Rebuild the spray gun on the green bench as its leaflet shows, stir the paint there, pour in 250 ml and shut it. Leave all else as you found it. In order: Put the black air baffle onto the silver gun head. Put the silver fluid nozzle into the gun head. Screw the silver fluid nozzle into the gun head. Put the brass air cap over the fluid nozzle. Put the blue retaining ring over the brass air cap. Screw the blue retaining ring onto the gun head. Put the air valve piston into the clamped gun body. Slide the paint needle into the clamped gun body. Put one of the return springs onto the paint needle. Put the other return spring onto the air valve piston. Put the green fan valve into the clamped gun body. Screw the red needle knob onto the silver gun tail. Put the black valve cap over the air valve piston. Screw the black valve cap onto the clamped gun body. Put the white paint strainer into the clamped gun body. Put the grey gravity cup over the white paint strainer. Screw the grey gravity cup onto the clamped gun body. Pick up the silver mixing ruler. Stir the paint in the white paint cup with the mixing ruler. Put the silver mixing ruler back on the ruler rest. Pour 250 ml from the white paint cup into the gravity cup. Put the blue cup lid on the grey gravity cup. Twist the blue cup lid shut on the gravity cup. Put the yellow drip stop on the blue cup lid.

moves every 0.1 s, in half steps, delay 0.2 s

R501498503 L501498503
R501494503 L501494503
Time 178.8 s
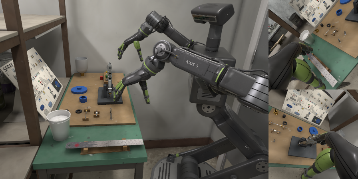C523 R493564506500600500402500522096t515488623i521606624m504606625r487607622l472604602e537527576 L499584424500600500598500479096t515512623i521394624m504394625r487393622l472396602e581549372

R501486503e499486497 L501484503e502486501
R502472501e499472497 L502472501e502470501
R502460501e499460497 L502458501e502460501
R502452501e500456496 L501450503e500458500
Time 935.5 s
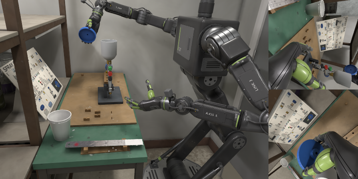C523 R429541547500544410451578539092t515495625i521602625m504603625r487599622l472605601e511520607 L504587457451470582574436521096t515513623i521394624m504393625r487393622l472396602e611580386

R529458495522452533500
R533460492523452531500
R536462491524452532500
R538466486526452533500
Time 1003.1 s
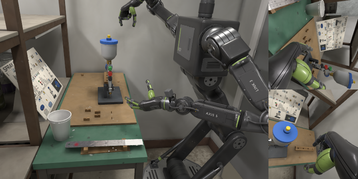C523 R486526553502600500406502535040t515509625i515584625m506543574r490540566l479539560e529502614 L504587457452470582574436521096t515513623i521394624m504393625r487393622l472396602e611580386

hold
hold
hold
hold
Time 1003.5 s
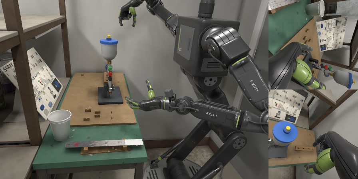C523 R486526553502600500406502535040t515509625i515584625m506543574r490540566l479539560e529502614 L504587457452470582574436521096t515513623i521394624m504393625r487393622l472396602e611580386

hold
hold
hold
hold
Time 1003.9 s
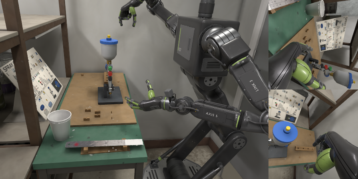C523 R486526553502600500406502535040t515509625i515584625m506543574r490540566l479539560e529502614 L504587457452470582574436521096t515513623i521394624m504393625r487393622l472396602e611580386

hold
hold
hold
hold
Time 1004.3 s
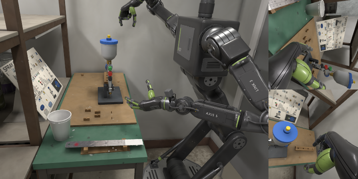C523 R486526553502600500406502535040t515509625i515584625m506543574r490540566l479539560e529502614 L504587457452470582574436521096t515513623i521394624m504393625r487393622l472396602e611580386

hold
hold
hold
hold
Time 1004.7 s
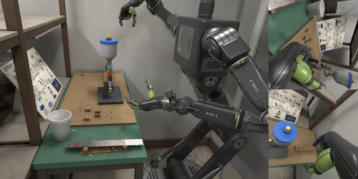C523 R486526553502600500406502535040t515509625i515584625m506543574r490540566l479539560e529502614 L504587457452470582574436521096t515513623i521394624m504393625r487393622l472396602e611580386

done
